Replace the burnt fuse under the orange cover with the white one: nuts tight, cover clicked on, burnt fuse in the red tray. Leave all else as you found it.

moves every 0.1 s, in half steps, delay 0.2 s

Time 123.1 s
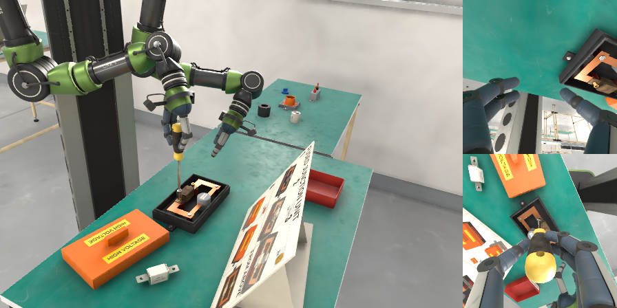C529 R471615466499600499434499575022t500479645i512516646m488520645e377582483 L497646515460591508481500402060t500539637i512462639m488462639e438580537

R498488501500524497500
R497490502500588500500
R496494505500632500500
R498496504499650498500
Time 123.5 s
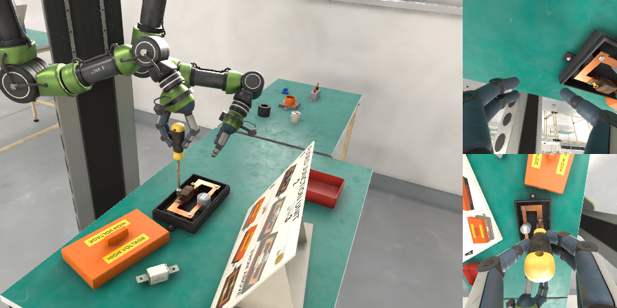C529 R471614465500600499410500543022t500479645i512516646m488520645e373583482 L497646515460591508481500402060t500539637i512462639m488462639e438580537

R498494504497656500500
R500496503497648500500
R500504503496608501500
R498512501497552502500
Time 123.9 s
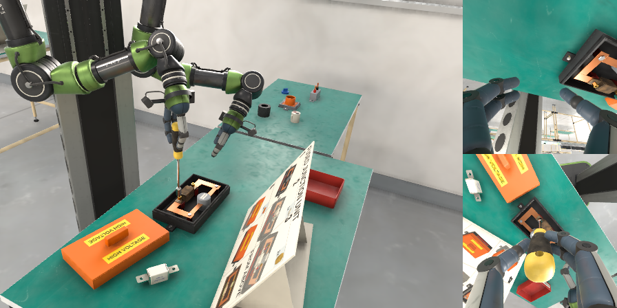C529 R470614466499600500466499594022t500479645i512516646m488520645e382582483 L497646515460591508481500402060t500539637i512462639m488462639e438580537

R497514500498474501500
R497508500500408500500
R494506499501366502500
R496506498500348500500
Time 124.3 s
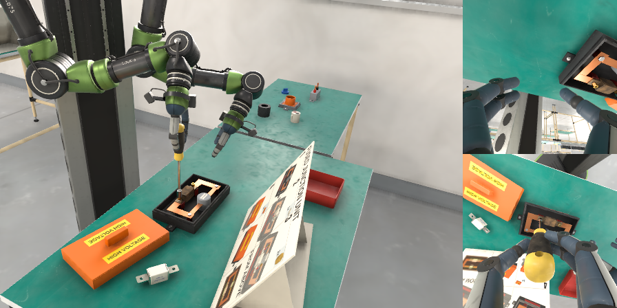C529 R471615466499600499506501600022t500479645i512516646m488519645e388580483 L497646515460591508481500402060t500539637i512462639m488462639e438580537

R498506497500344500500
R499506496500350497500
R500506497499392496500
R500506497499440496500
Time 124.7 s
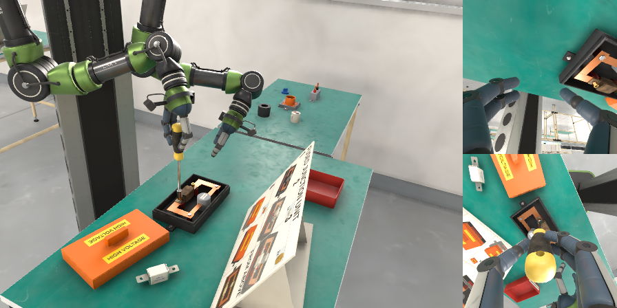C529 R471615466498600499433500575022t500479645i512516646m488519645e377582483 L497646515460591508481500402060t500539637i512462639m488462639e438580537

hold
hold
hold
hold
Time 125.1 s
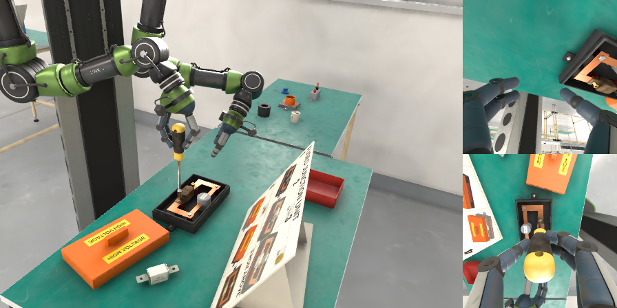C529 R471615465501600498407501537022t500479645i512516646m488519645e372583482 L497646515460591508481500402060t500539637i512462639m488462639e438580537

R496496501
R496488501501506502500
R495488504501548502500
R495488504501596502500
R496494505498632501500
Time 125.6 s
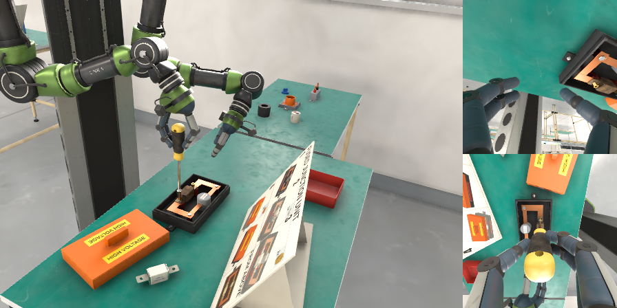C529 R471615465500600499407501537022t500479645i512516646m488519645e372583482 L497646515460591508481500402060t500539637i512462639m488462639e438580537

R498496504497650500500
R501496504497654500500
R500498503497648500500
R500504503497608500500
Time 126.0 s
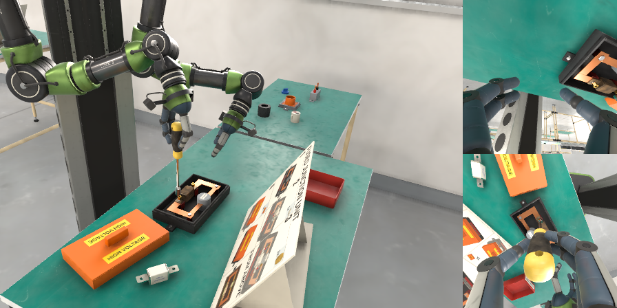C529 R470614466498600500446499584022t500479645i512516646m488519645e379582483 L497646515460591508481500402060t500539637i512462639m488462639e438580537

R498512501497552502500
R497512500498474501500
R496508498500410500500
R494506499500366500500
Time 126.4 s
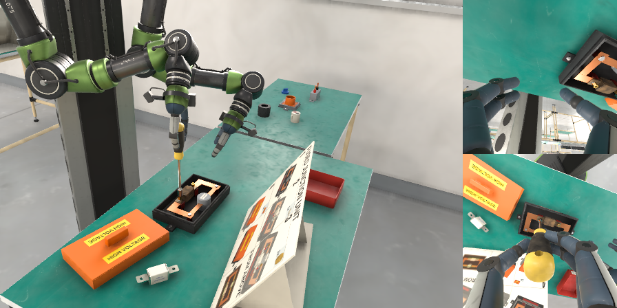C529 R471615466499600500509500600022t500479645i512516646m488519645e389580483 L497646515460591508481500402060t500539637i512462639m488462639e438580537

R495506496500348500500
R498506497500344500500
R501504494499350498500
R502496496500392497500
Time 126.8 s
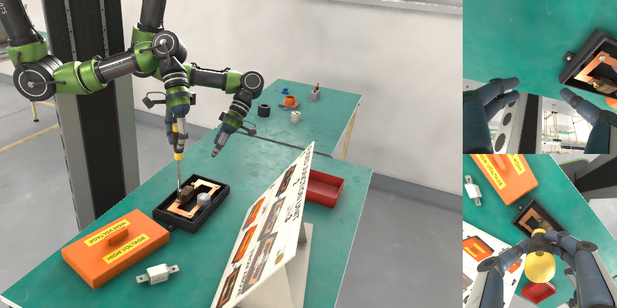C529 R471615466498600499451500587022t500479645i512516646m488519645e380582483 L497646515460591508481500402060t500539637i512462639m488462639e438580537

R500488497499448496500
R498488501500526497500
R495490504500588500500
R496494505500630500500m500476489
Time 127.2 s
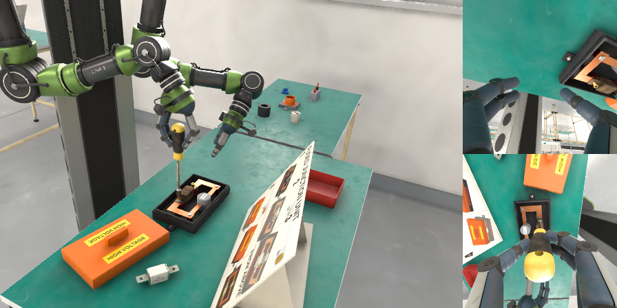C529 R471614465499600499408500540022t500479645i512516646m488519645e373583482 L497646515460591508481500402060t500539637i512462639m488462639e438580537

R498494504499648498500
R500496503497656500500
R500498503497650500500
R500506503497608500500
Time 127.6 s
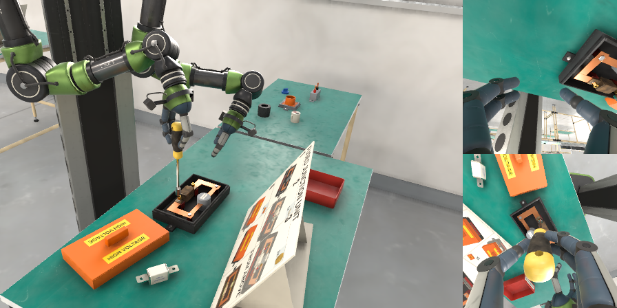C529 R470614466498600500446499584022t500479645i512516646m488519645e379582483 L497646515460591508481500402060t500539637i512462639m488462639e438580537

R498512501497552500500
R497512500498472501500
R497506500500408503500
R494506499501366502500
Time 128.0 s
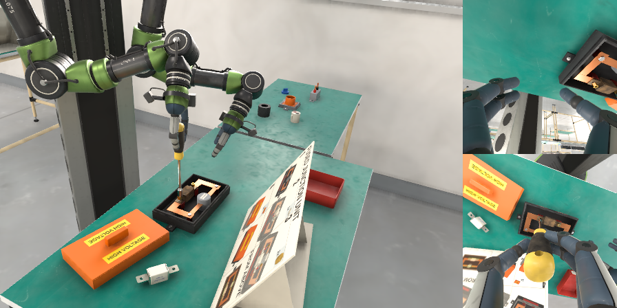C529 R471615466499600500509500600022t500479645i512516646m488519645e389580483 L497646515460591508481500402060t500539637i512462639m488462639e438580537

R495506496500350500500
R498506497499344498500
R499506496499350498500
R500506497499392496500
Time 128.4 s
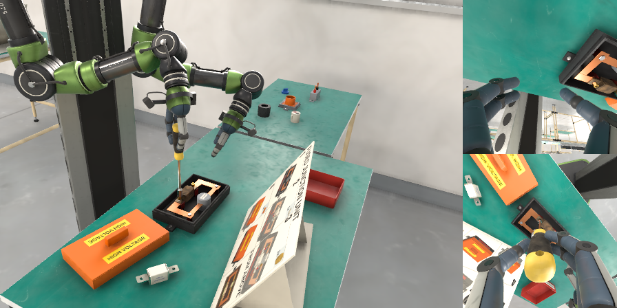C529 R471615466498600500452499587022t500479645i512516646m488519645e380582483 L497646515460591508481500402060t500539637i512462639m488462639e438580537

R500506497499440496500
R500506500500476497500
hold
hold
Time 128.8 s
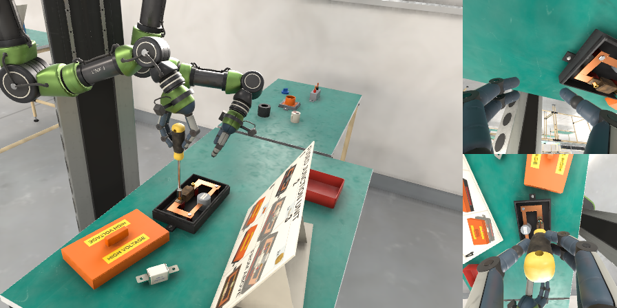C529 R471615465500600498408501539022t500479645i512516646m488519645e373583482 L497646515460591508481500402060t500539637i512462639m488462639e438580537

hold
R496502501 L503502498500510500500t500492492i500508492m500508492
R496500501497498500500 L509504496499524498500t500488492i500512492m500512492
R496494501 L519506492499546491500t500489494i500511494m500511494
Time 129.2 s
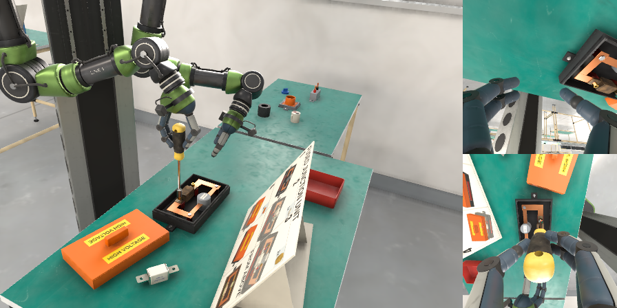C529 R472615465500600499407501536022t500479645i512516646m488519645e372583482 L497646515460591508480500402059t500539637i512462638m488462638e438580537

R497484500 L525510487497566482500t500491498i500509498m500509498
R497472500498500501500 L526512481496584474500
R492460499500504500500 L521514475493596466500t500494500i500506500m500506500
R461452494500512500500 L512512472491606464500t500495500i500505500m500505500
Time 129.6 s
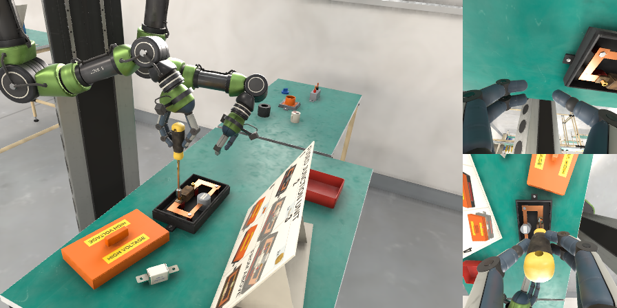C529 R471614465500600498407501536022t500479645i512516646m488519645e372583482 L501648514469594517455502411032t500525630i512476631m488476631e442581539

R424452483502520499500 L502512469491614464500t500495497i500504498m500504498
R382464474502532499500 L491510470494622467500t500498500i500503500m500502500
R355478467503540500500 L484506472494626472500t500495497i500504498m500504498
R341492464503544500500 L480504472498632477500t500501501i500500501m500500501
